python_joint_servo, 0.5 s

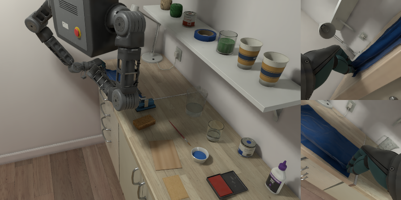R joints -11 13 -77 103 -47 -93 96, 166 28 32, 3 -2 -100, 95 -32 4, 0, tips 14 40 125, 22 49 125, 3 48 126, -12 47 122. L joints -27 55 -41 92 -108 -54 139, 323 354 29, 72 7 -69, -68 28 -68, 0, tips 14 -40 126, 21 -50 126, 4 -48 126, -13 -47 122. Torso joints 582. Base. Camera -646 -1049 958, 59 57 -57, 72 -69 6
right.servo_j([-0.197, 0.221, -1.341, 1.791, -0.822, -1.616, 1.670])
right.gripper.move(0.000)
right.move_thumb(0.014, 0.040, 0.125)
right.move_index(0.022, 0.049, 0.125)
right.move_middle(0.003, 0.048, 0.126)
right.move_ring(-0.012, 0.047, 0.122)
left.servo_j([-0.472, 0.963, -0.718, 1.613, -1.880, -0.943, 2.426])
left.gripper.move(0.000)
left.move_thumb(0.014, -0.040, 0.126)
left.move_index(0.021, -0.050, 0.126)
left.move_middle(0.004, -0.048, 0.126)
left.move_ring(-0.013, -0.047, 0.122)
torso.move(0.582)
base.move(0.000, 0.000, 0.000)

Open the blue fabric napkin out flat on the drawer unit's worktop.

right.servo_j([-0.198, 0.218, -1.339, 1.771, -0.822, -1.603, 1.682])
right.move_thumb(0.016, 0.051, 0.121)
right.move_index(0.021, 0.043, 0.123)
right.move_middle(0.004, 0.044, 0.124)
left.servo_j([-0.471, 0.957, -0.724, 1.604, -1.886, -0.947, 2.430])
left.move_thumb(0.016, -0.055, 0.121)
left.move_index(0.020, -0.041, 0.122)
left.move_middle(0.005, -0.043, 0.123)
